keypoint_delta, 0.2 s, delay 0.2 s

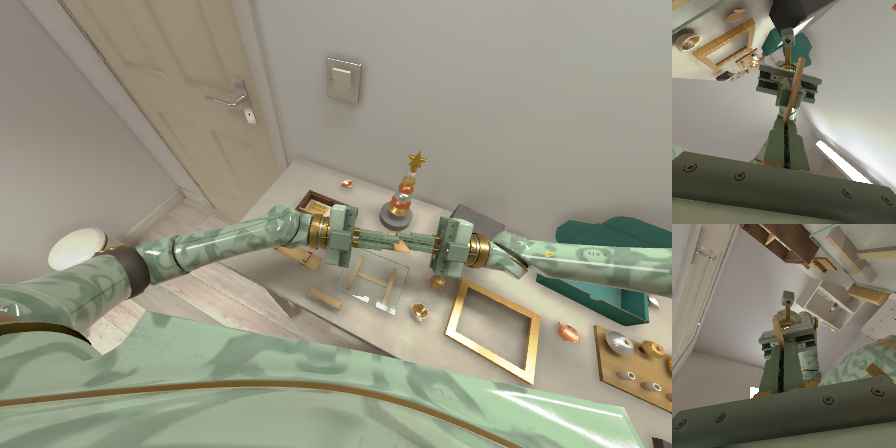R 133 400 223, -99 -1 17, -12 71 -70, 3. L 105 374 202, 99 0 -17, 12 -71 70, 3. Base. Camera 552, 0 84 55, 100 0 0

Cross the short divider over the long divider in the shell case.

R500500500502488512498513489 L500500500500503496501496503
